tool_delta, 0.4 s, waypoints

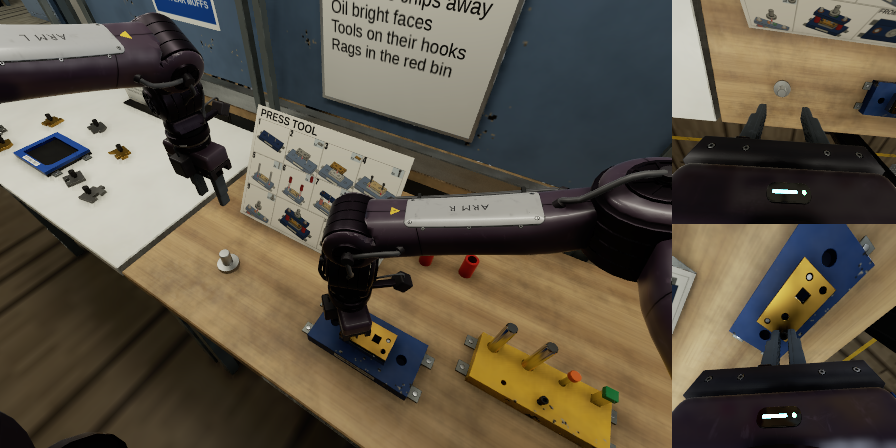R 23 589 257, 0 100 0, 22 0 -98, 10. L -250 444 473, 0 100 0, 86 0 -51, 49. Base. Camera 667, 0 75 66, 100 0 0

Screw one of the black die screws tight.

R499500500500500607490 L500500500 B500500500
